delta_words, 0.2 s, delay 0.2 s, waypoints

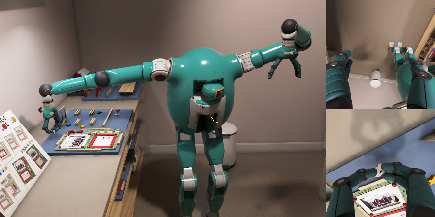R -618 693 1523, 0 100 1, 42 -1 91, 9, tips 0 -16 130, 12 9 130, -12 11 131. L 587 410 1490, 0 100 0, -99 0 -13, 126, tips 0 75 145, 12 -74 147, -12 -74 147. Base. Camera 745, -1 35 93, 100 3 0

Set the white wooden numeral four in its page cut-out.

R right 15 up 1 away 3 cw 10 close 9t500505497i500498499m500495498 L right 0 B500500500
